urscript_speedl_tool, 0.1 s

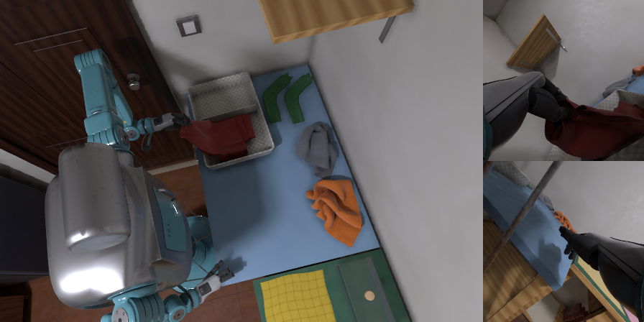R -167 1227 -7, 33 93 17, 82 -37 44, 0, tips 64 96 80, 23 81 105, 5 85 111. L -303 1047 592, 74 64 21, -62 77 -17, 1, tips 14 -35 126, 21 -51 126, 4 -51 126. Base. Camera 2044, -7 93 37, 100 7 0

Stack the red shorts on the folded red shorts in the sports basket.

speedl(in_tool([0.000, 0.000, 0.000, 0.00, 0.00, 0.00]), a=5) # right
rq_move(255) # right
set_thumb([0.000, 0.000, 0.000]) # right
set_index([0.000, 0.000, 0.000]) # right
set_middle([0.000, 0.000, 0.000]) # right
speedl(in_tool([-0.003, -0.064, 0.067, -0.38, -0.01, 0.00]), a=5) # left
rq_move(255) # left
set_thumb([0.000, 0.000, 0.000]) # left
set_index([0.000, 0.000, 0.000]) # left
set_middle([0.000, 0.000, 0.000]) # left
set_base([0.000, 0.000, 0.00])
